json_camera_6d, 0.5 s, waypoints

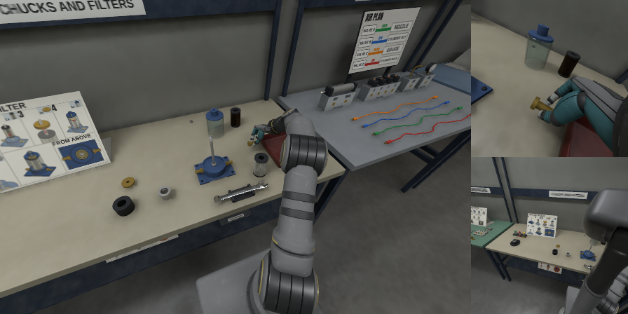R 80 -66 849, -40 75 53, -39 -66 65, 2, tips 13 28 104, 13 48 105, 6 37 56. Base. Camera 608, 0 -70 -71
{"arm": {"position": [0.080, -0.066, 0.849], "rotation": [-0.831, -0.051, -0.553, -0.390, -0.656, 0.647], "gripper": 0.002, "thumb": [0.013, 0.028, 0.104], "index": [0.013, 0.048, 0.105], "middle": [0.006, 0.037, 0.056]}, "base": [0.000, 0.000, 0.000]}

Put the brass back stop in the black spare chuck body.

{"arm": {"position": [0.037, -0.126, 0.735], "rotation": [-0.691, -0.253, -0.677, -0.395, -0.652, 0.647], "gripper": 0.000, "thumb": [0.014, 0.040, 0.100], "index": [0.015, 0.036, 0.100], "middle": [0.006, 0.038, 0.053]}, "base": [0.000, 0.000, 0.000]}
